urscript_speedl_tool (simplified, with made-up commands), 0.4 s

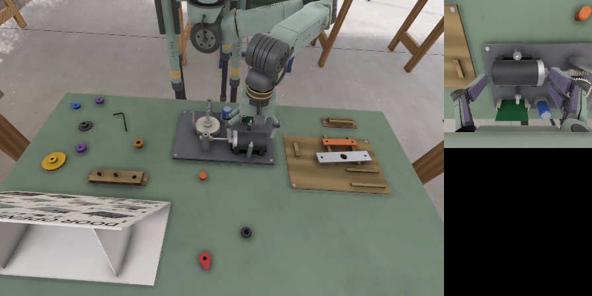R 103 493 426, 0 100 0, -100 0 6, 109. Base. Camera 1411, 3 80 60, 100 -4 0

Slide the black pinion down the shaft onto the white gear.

speedl(in_tool([0.180, 0.001, -0.073, -0.01, 0.00, 0.50]), a=5)
rq_move(111)
set_base([0.000, 0.000, 0.000])
